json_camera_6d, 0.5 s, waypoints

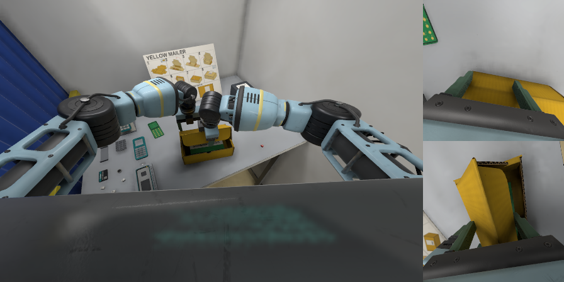R -11 -27 625, -5 37 93, 18 92 -36, 79. L -102 -61 707, -1 60 80, 98 -15 12, 87. Base. Camera 1436, 0 -61 -79
{"right": {"position": [-0.011, -0.027, 0.625], "rotation": [0.982, -0.153, 0.115, 0.184, 0.916, -0.356], "gripper": 0.079}, "left": {"position": [-0.102, -0.061, 0.707], "rotation": [-0.195, -0.782, 0.592, 0.981, -0.152, 0.122], "gripper": 0.087}, "base": [0.000, 0.000, 0.000]}

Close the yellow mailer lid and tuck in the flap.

{"right": {"position": [-0.009, -0.019, 0.628], "rotation": [0.983, -0.144, 0.114, 0.178, 0.903, -0.390], "gripper": 0.082}, "left": {"position": [-0.100, -0.060, 0.706], "rotation": [-0.187, -0.780, 0.597, 0.982, -0.146, 0.117], "gripper": 0.088}, "base": [0.000, 0.000, 0.000]}
